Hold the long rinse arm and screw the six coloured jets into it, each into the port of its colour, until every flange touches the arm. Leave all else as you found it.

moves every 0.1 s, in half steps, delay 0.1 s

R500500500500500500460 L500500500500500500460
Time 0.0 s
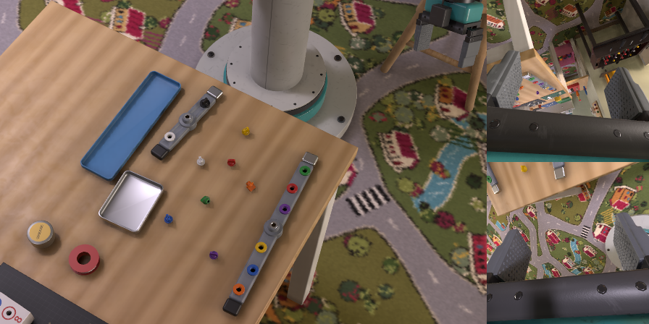C561 R483772505502585448427537558094 L597789471492584446563462432094

R500500500497494503460 L490502496499502501460
R500502497496486507460 L476504488497504506460
R500504494492476512460 L455508480497508509460
R500504492488466519460 L437512471495512512466
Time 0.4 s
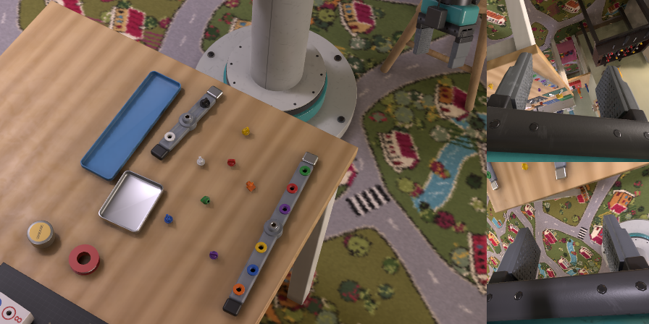C561 R483773505503584445420535549062 L592789469488582445562463431063

R500506492484456523460 L417516463493516516500
R500506492484448526467 L404520457495518520500
R500506494487454523500 L414518463496516519500
R501504496491470516500 L443510477499512513500
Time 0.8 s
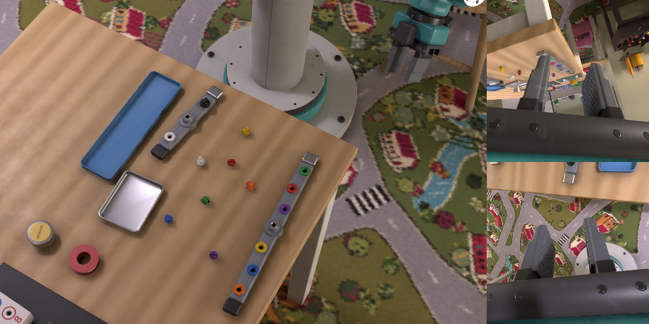C561 R483774503509578438404522514026 L573793461471578445558468425038

R500502497493480510500 L463506484500508508500
R500502497495482509500 L470506485502506507500
R500502497496484507500 L468506487502506507500
R500502497496484507500 L467504486502508507500
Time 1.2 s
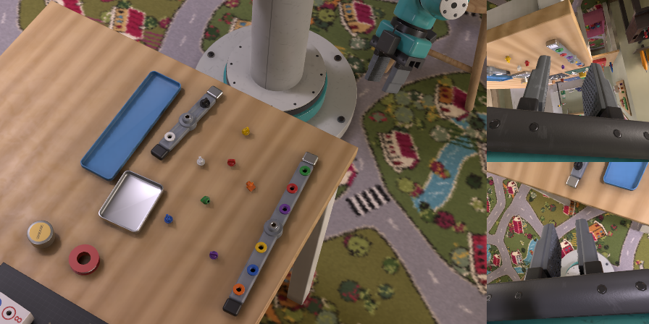C561 R483775502513576437401516499020 L565795458463576446556472422038

R500502497496480510500 L464506483503508508500
R501506496492466517500 L435512473505512513500
R501508493488452524500 L405518461506516517500
R501510493488444527500 L394522456509520517500
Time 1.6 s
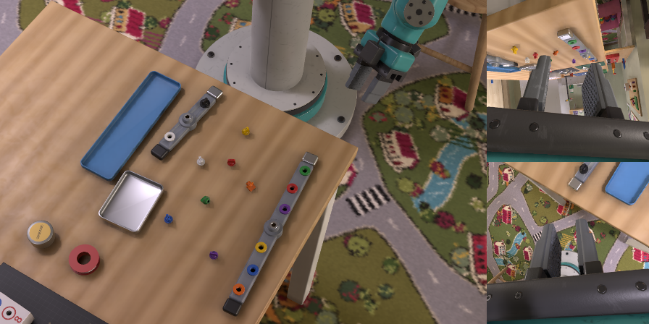C561 R483776501519575436404503474020 L551798452452574453550479416038

R500508494490444526500 L395522457509520514500
R500510494491444527500 L394522456512518511500
R500510494490444529500 L395522457513516509500
R500510494491444530500 L400520458512514505500
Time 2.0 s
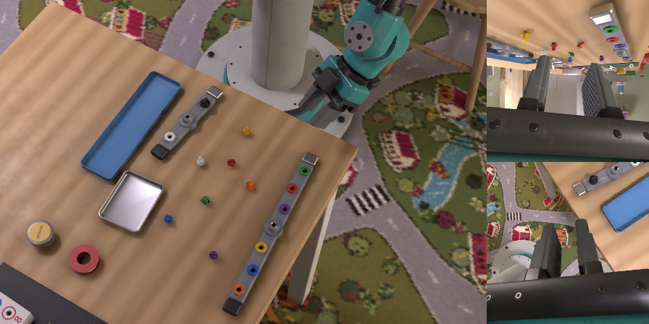C561 R484778500531576443429479433020 L525803442439573469538493408038

R500510494492446529500 L410518462511512502500
R498510493492446529500 L424516467510510501500
R498510496492446529500 L438514472507508498500
R498510496494448530500 L455510480504506498500
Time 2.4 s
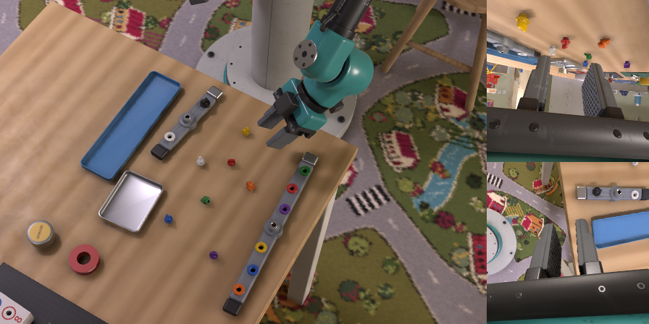C561 R483781498536581453469463413020 L509807435437575479531499405038

R497510494494450530500 L468508487503504500500
R497510494494450530500 L486504492
R496512496494450533500 L494502497
R497512494493448534500
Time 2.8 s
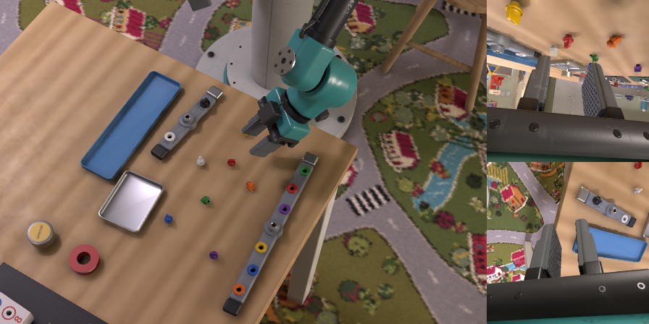C561 R483783497533587464514457411020 L506808434437575480530500404038

R496512493491448533500
R493510493491448533500
R494508495491450533500
R496510493491450533500
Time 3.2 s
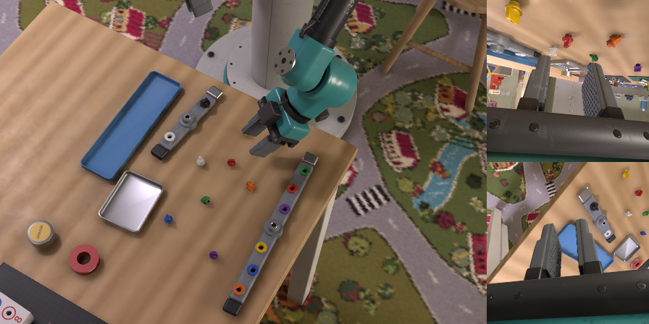C561 R482785496525592469552460424020 L506808434437575480530500405038

R494510492491450533500
R494508492491452533500
R494508492488452533500
R495510490487452532500
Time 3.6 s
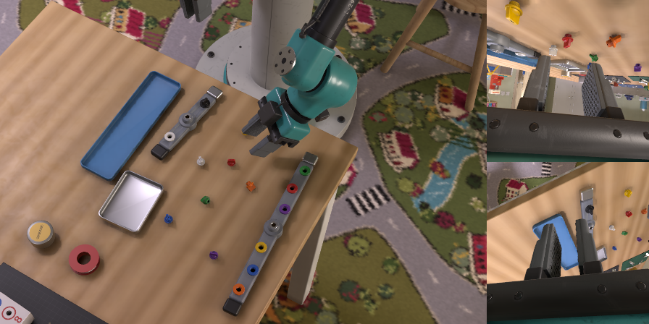C561 R480787495512594470584474452020 L506808434437575480530500405038

R495510490488452530500
R495508490490456529500
R495508490488458527500
R496506493488464522500
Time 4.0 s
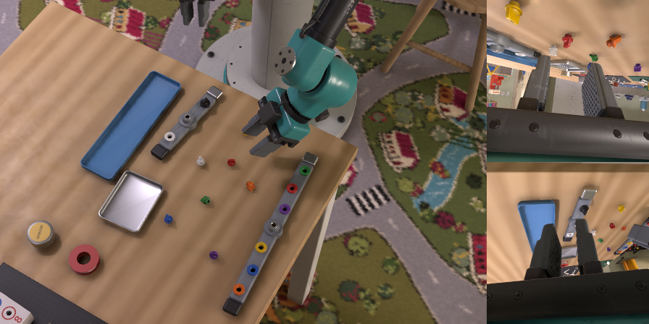C561 R479789493503593464599492485020 L506808434437575480530500405038

R496504493491470519500
R498504496493478513500
R498504496495486509500
R499502499496492504500
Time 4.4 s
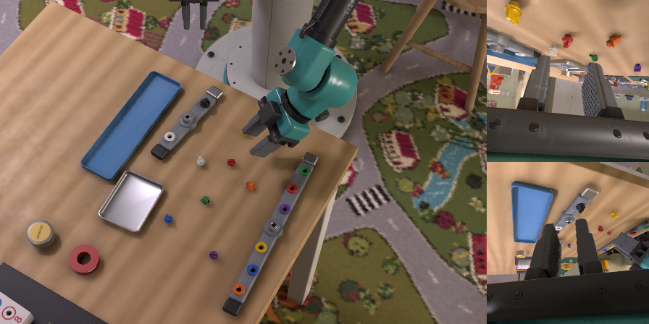C561 R479790491499591459600502503020 L506808434437575480530500405038

hold
hold
hold
L489504498501498499487
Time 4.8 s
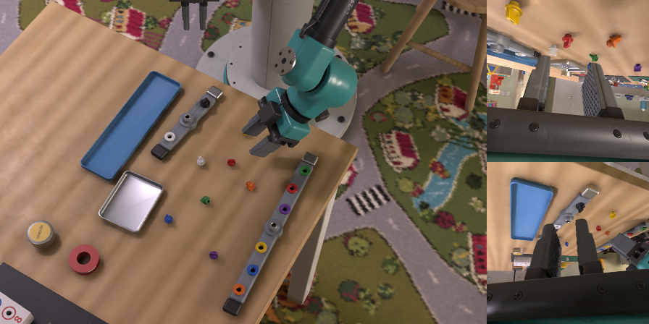C561 R479790491499591459600503504020 L506808434437575480530500405038

L476510494
L464516488500498500500
L458520486
L457526487500498500500
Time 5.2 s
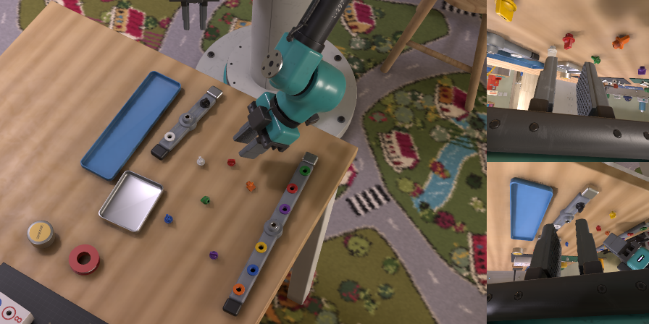C561 R479790491499591459600503504020 L499811432437575480531500405025

L464528488
L476526494500498500500
L487522496
hold
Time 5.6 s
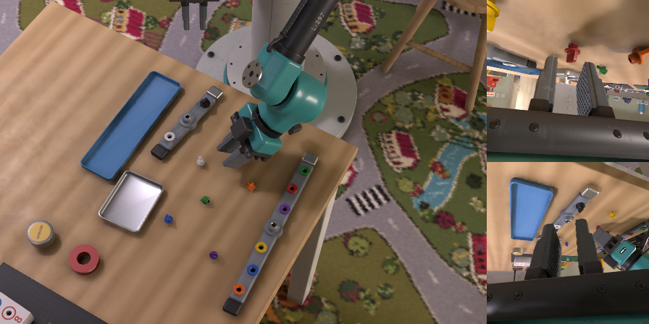C561 R479790491499591459600503504020 L494816430438575479532500405025

L499504499
hold
L500502500500500500475
hold
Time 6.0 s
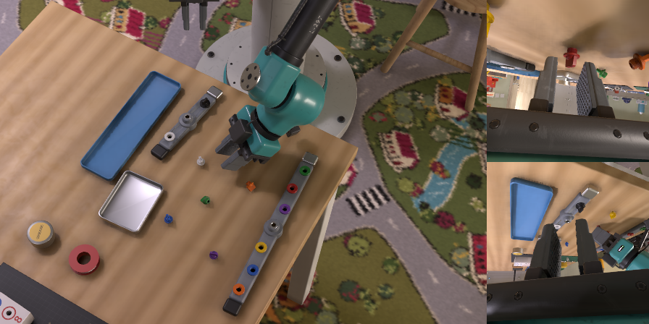C561 R479790491500591459600503504020 L493817430438575479532500405016

hold
hold
hold
hold
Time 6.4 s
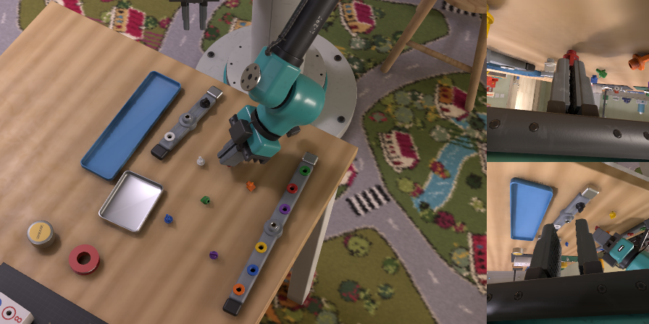C561 R479790491500591459600503504020 L493817430438575479532500405003

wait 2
L500484500
L503468503500502500500
L516460515500514497500
L532462530500526497500
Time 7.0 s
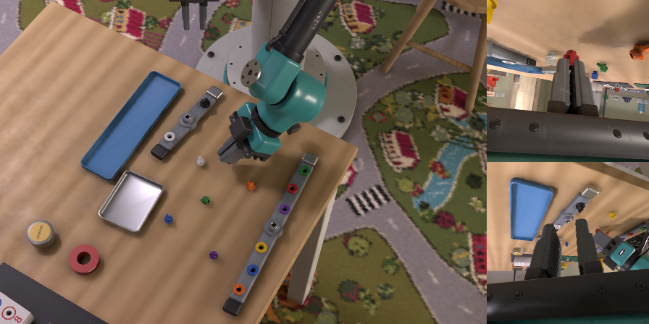C561 R479790491500591459600503504020 L494813431438576480530500405003

L548476542500536497500
L554492550501542499500
L553502549503542500500
L545508542501538501500
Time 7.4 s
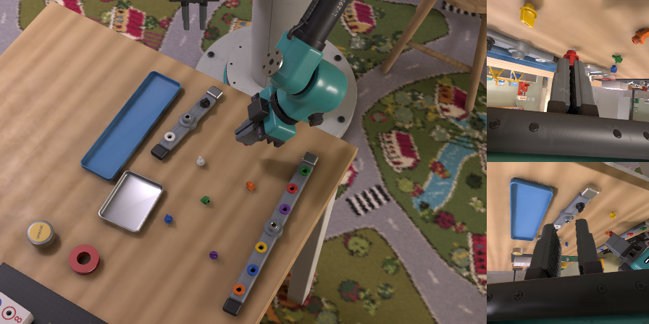C561 R479790491500591459600503504020 L505808440436577497504500400003

L538518533500530503500
L529526524502522504500
L515530514
L504528504500504500500
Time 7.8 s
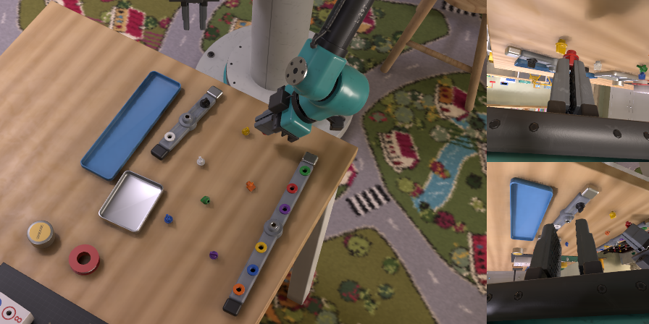C561 R479790491500591459600503504020 L512812446435575511483500401003

L500524500
L500518500
L500508500
hold
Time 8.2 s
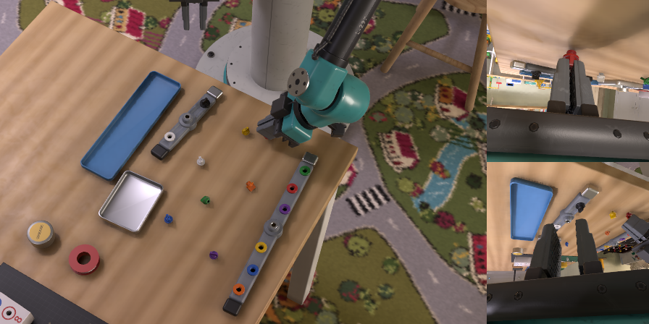C561 R479790491500591459600503504020 L512817447435575511483500402003

hold
L500500500500500500522
hold
hold
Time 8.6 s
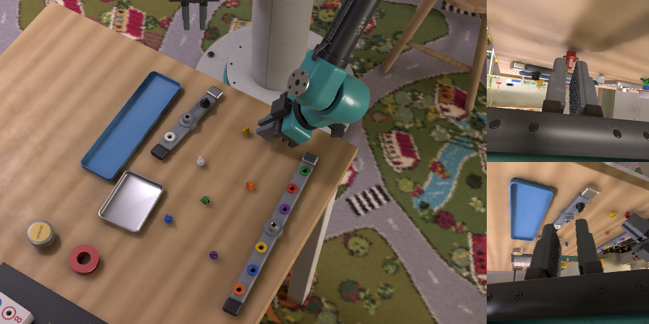C561 R479790491500591459600503504020 L512817447435575511483500402018

hold
hold
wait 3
L500484500
R500500497501502499518 L500468500499502499495
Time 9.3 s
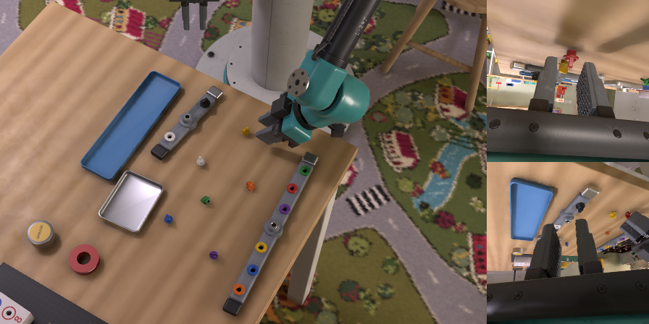C561 R479790491500591459600503504020 L512816447435575511483500402025

R498502487503510497500 L503458500491510492500
R496506472503522494500 L506458500482520484500
R494510456504536487500 L508466500474530475500
R491514442504546481500 L511480500468538470500
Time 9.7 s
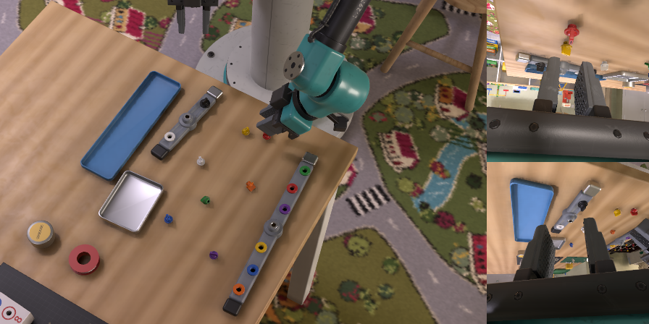C561 R478791487498592460600499493038 L513808447443581510472492404020

R488516428504558479500 L513484498464544469500
R486518418505568474500 L514484500462546467500
R487518414505574472500 L514484500464546469500
R488518410503578470500 L513484498465548470500
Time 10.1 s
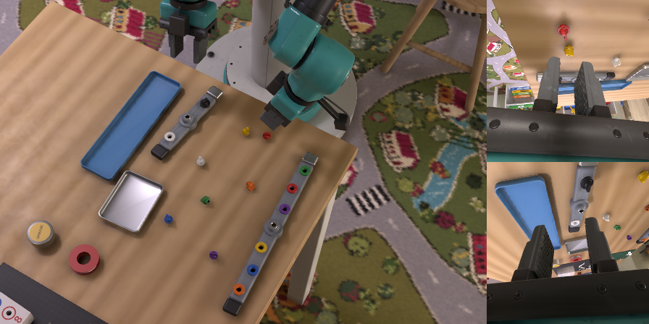C561 R475795471498594465584483449038 L516804446465594501440479423020

R490518408502578469500 L511484497468548473500
R487518408502578466500 L510482498468548476500
R487518408500578465500 L510482498469548477500
R487518406500580462500 L510482498469550477500
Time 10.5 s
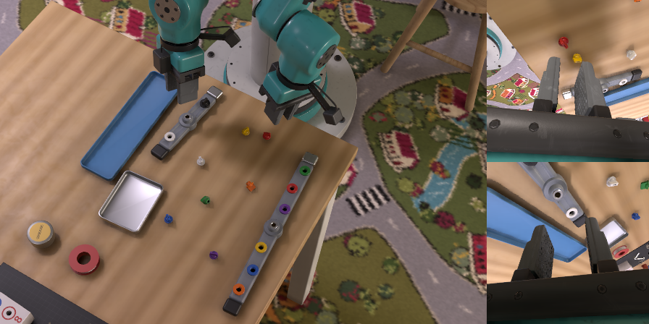C561 R472800449502594467527468409038 L519800446483597485410479461020

R488518407499580460500 L508482497472548480500
R488518407499578458500 L508482497475548482500
R487518408497576456500 L508480497475548485500
R488516407497576453500 L508480497475548485500
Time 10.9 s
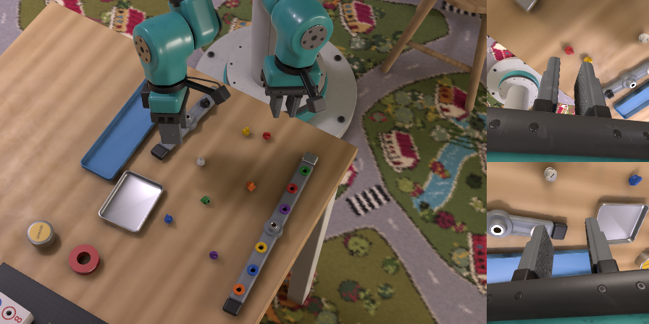C561 R470804431510593463469468410038 L520796445488595472401487495020

R490516411497570453500 L507480498478544488500
R489514418497564456500 L504484498481538491500
R491512431496554461500 L504486498483534492500
R492508444496542466500 L504488498487528493500
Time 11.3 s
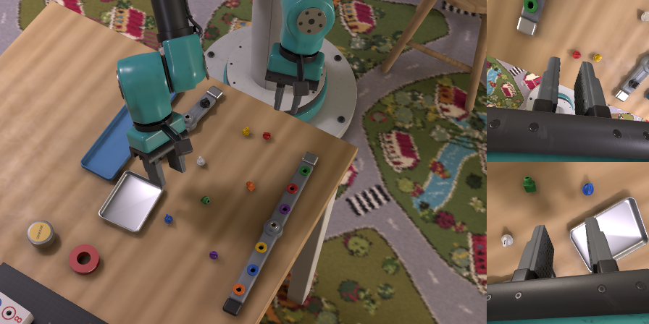C561 R468807412520587454421486440038 L521792445486591461404497528020

R494506456496530475500 L503492500490520496500
R495506470498520482500 L500494500494514497500
R498502485498512490500
hold
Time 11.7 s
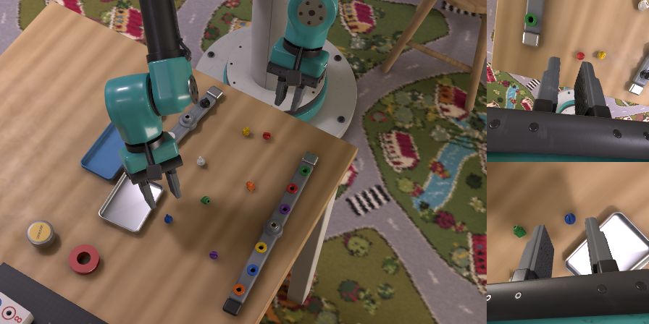C561 R466809404524582448409500458038 L522790445483589458409502542020

hold
R500500500
R501502499500500500487
R505508491
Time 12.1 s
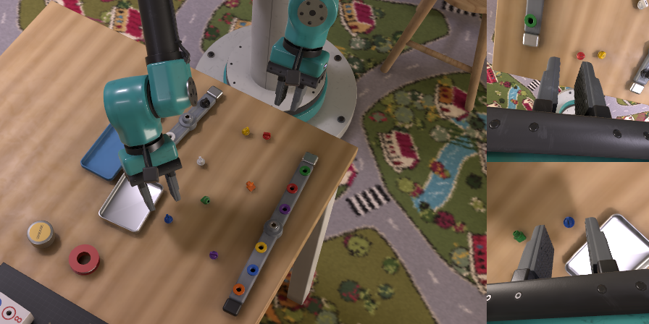C561 R467809404524581447409500459033 L522790445483589458409502542020

R508516483500498500500
R512526478
R513534477500498500500
R511530483
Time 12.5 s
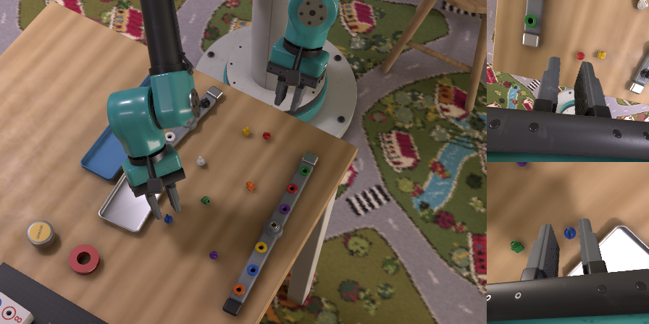C561 R469815399525581448409501458025 L522790445483589458409502541020

R504524490
R501514496
hold
hold
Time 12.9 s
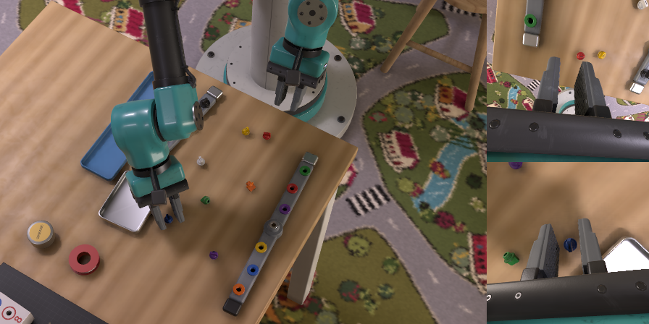C561 R469817398525581447409501458025 L522790445483589458409502541020

R500498500500500500475
hold
hold
hold
hold
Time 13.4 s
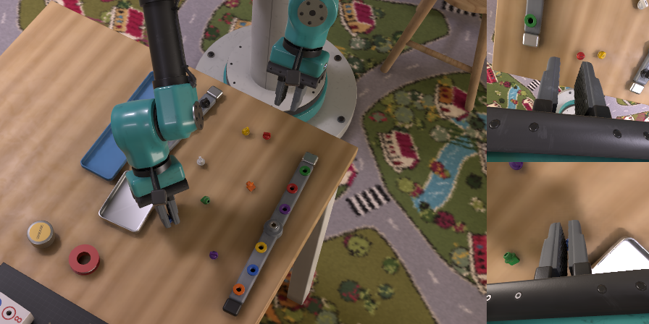C561 R469817398525581448409501458003 L522790445483589458409502541020

hold
hold
hold
R500482500
R503464506501496501500
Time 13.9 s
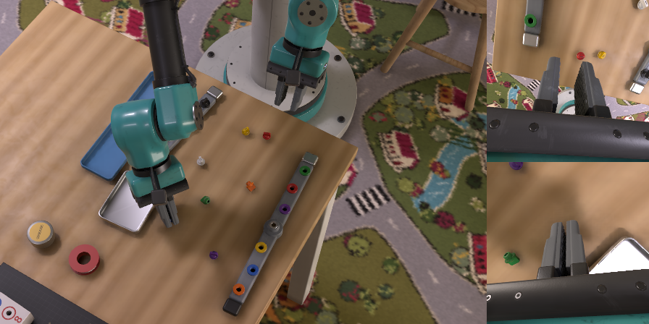C561 R469816398525581448409501458003 L522790445483589458409502541020

R517458529503484503500
R532468557504470504500
R545480581506456505500
R556494596507448504500
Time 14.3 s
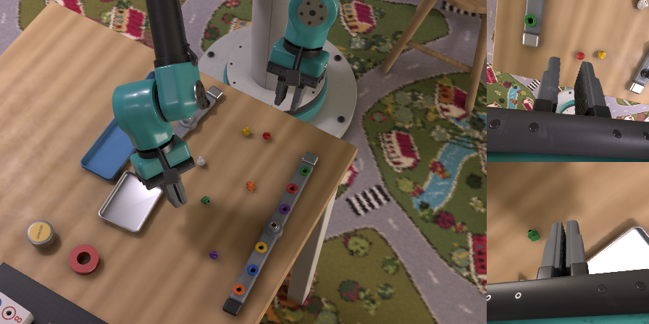C561 R476808409532584456420499440003 L522790445483589458409502541020

R556500596503448500500
R553502590503452497500
R545502581501458496500
R542504572498462496500
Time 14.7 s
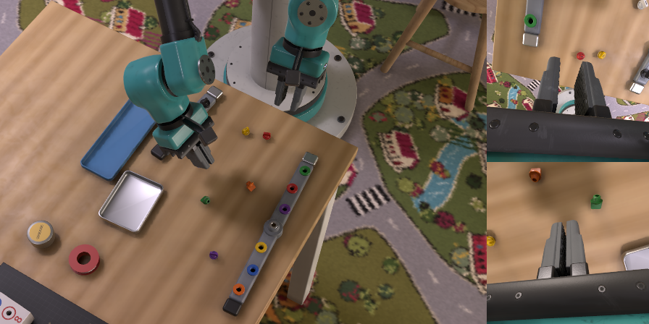C561 R487808428546584470446500416003 L522790445483589458409502541020

R533512558498468496500
R529520549498474496500
R515530528498484496500
R505534513
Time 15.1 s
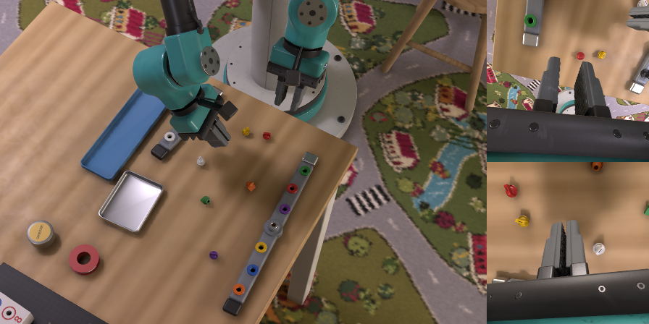C561 R493812438553582478462500407003 L522790445483589458409502541020

R500530503
R500520500
hold
hold
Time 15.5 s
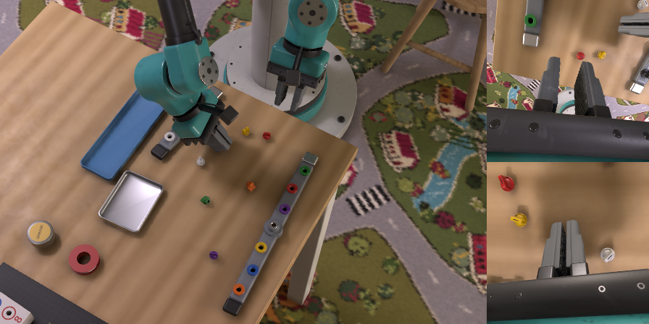C561 R493817439554582478463500407003 L522790445483589458409502541020

R500502500
hold
R500502500500500500522
hold
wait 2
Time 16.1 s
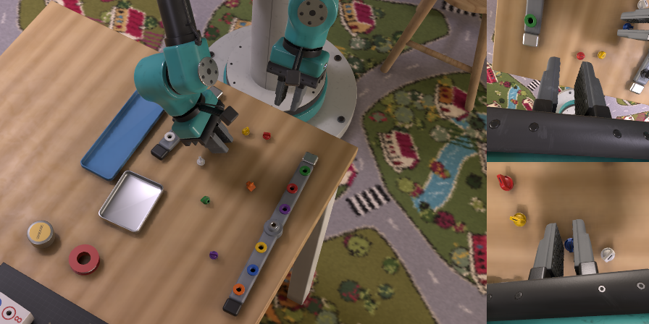C561 R493817439554582478463500407025 L522790445483589458409502541020

hold
hold
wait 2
R500482500 L498504493500494497518
R500464500500496500490 L497508486503484494500
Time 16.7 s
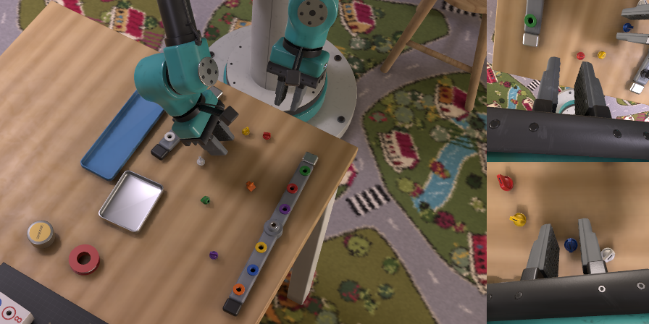C561 R493816439554582478463500407025 L522791444484589458408503540022

R492448500494482500500 L494514480507474493500
R480440498490462499500 L491518472508466491500
R469442498484440499500 L488522466512456490500
R463446498477424498500 L486526465518448489500
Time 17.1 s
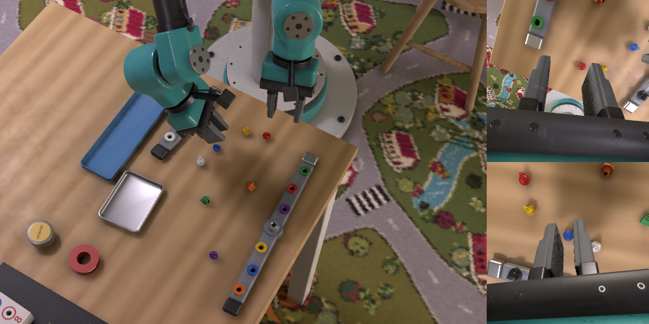C561 R489804439558580488489493401015 L520794438500592462402507516038

R458446499473416494500 L483528465521446492500
R458448499471414490500 L480528465524444498500
R458452499471418484500 L480530465530444503500
R465456500473426483500 L479528467533446509500
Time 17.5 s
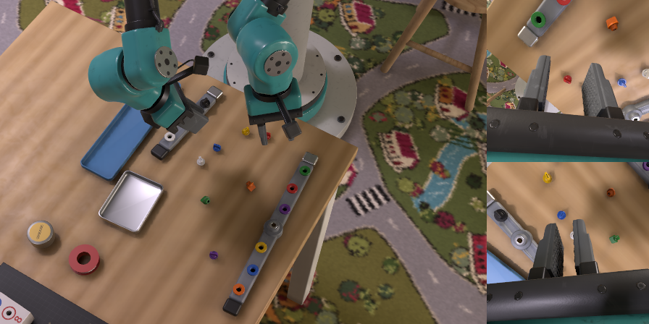C561 R480792439565575510547470417015 L516800431514598483403510477038

R467462500475436485500 L475528465535448516500
R473470500480448487500 L473528467536450523500
R482478499484462488500 L472526468535458527500
R487484499490472490500 L473522470532464530500
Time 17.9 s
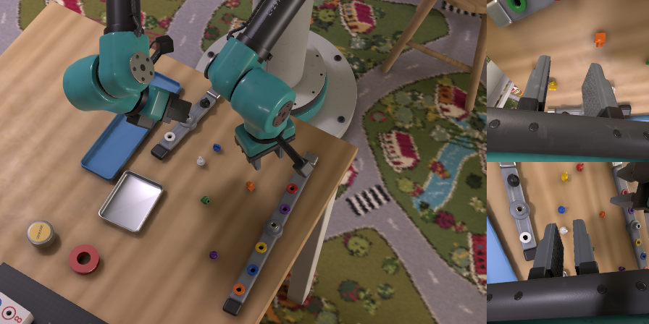C561 R474784438566571525571452450015 L509807423496599516418506443038

R493492499496486496500 L478518474527472530500
R497498500499496499500 L481516477521480528500
L485510484515488522500
L492508488509492517500
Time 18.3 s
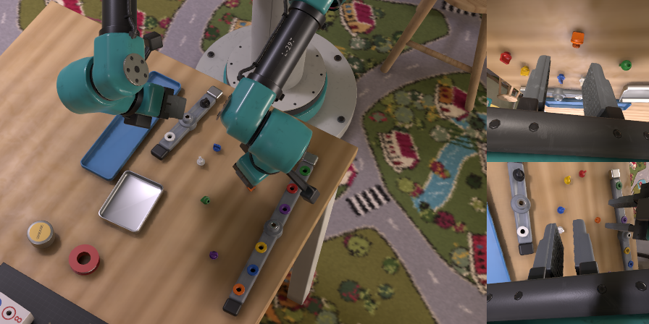C561 R473784439566571527573450453015 L506810419475592529426501432038

L496504493505496510500
hold
L500500500
hold
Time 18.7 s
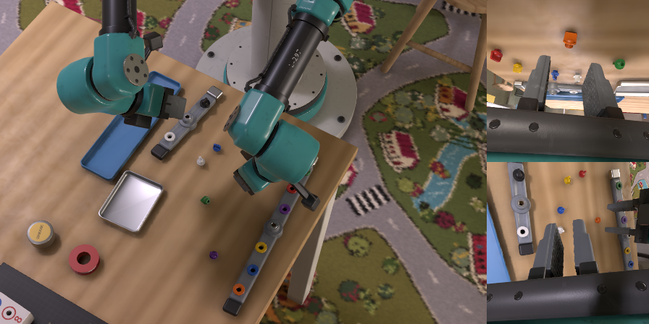C561 R473784438566571527573450453015 L505810419472591530427500432038

L500502500500498500487
L496510504
L492520509
L489530512500498500500
L489536512
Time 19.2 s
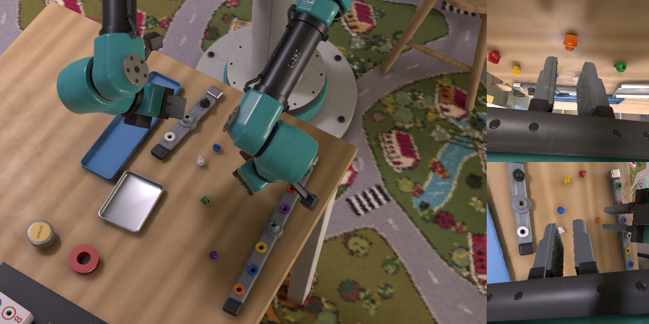C561 R473784439566571527573450453015 L504813420472591529428500431025

L492532509
L495524506
L499512501
hold
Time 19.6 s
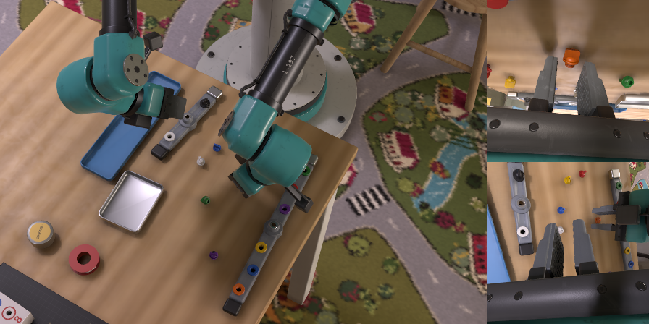C561 R473784438566571527573450453015 L503820422471591529428500430025

hold
L500500500500500500486
hold
hold
